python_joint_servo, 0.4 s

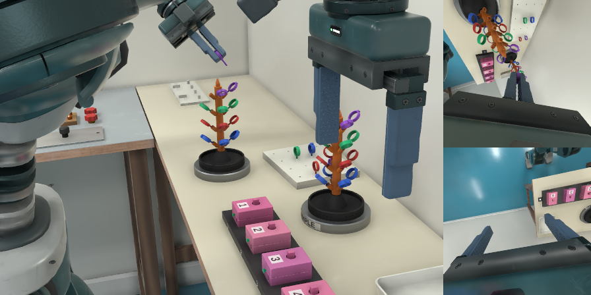R joints 1 102 14 126 -72 95 -142, 315 -362 324, 0 0 -100, 0 100 0, 110. L joints 118 107 -119 122 -67 53 88, 383 344 261, 48 -57 -66, 82 4 57, 6. Torso joints 477. Base. Camera 88 -767 515, 24 90 -37, 96 -27 -5
right.servo_j([0.016, 1.775, 0.243, 2.198, -1.251, 1.654, -2.478])
right.gripper.move(0.110)
left.servo_j([2.059, 1.866, -2.080, 2.126, -1.169, 0.926, 1.533])
left.gripper.move(0.006)
torso.move(0.477)
base.move(0.000, 0.000, 0.000)

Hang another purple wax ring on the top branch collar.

right.servo_j([0.012, 1.780, 0.245, 2.197, -1.250, 1.651, -2.479])
left.servo_j([2.033, 2.195, -2.160, 2.244, -1.197, 0.874, 1.148])
left.gripper.move(0.000)
